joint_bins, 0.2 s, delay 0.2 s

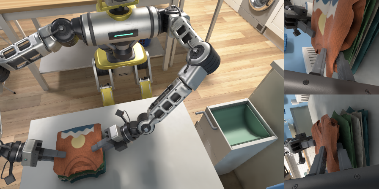R joints 49 73 -67 81 -30 66 -15, 443 -304 790, 17 88 -44, 1 -45 -89, 23. L joints 98 2 -133 84 65 18 122, 446 -175 791, 7 -89 -44, 1 45 -90, 23. Torso joints 283. Base. Camera 727 -79 1439, -60 15 -79, 24 97 1

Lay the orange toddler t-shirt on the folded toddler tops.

128 129 128 129 128 128 129 65 129 128 128 129 128 128 129 64 128 128 128 128
